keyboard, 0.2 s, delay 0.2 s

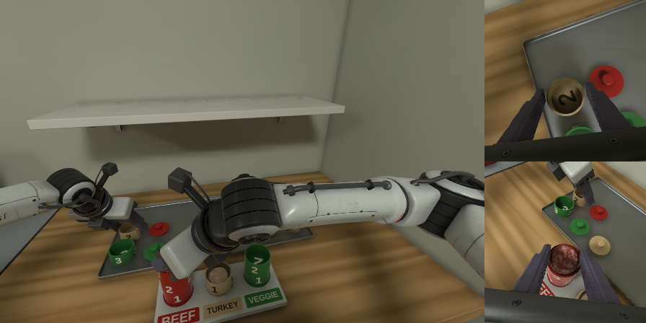R -140 334 297, -57 72 39, 57 0 82, 48. L -331 428 479, -1 85 53, 100 0 2, 68. Base. Camera 466, 0 41 91, 100 0 0

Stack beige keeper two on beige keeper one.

R> z15 L> x12
